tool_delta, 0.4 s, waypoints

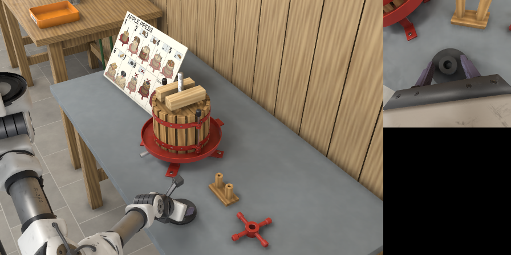R -33 1022 936, 34 69 64, 88 0 -47, 64. Base. Camera 1048, 0 61 79, 100 0 0

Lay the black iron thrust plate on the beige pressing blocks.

R500500500500500500462
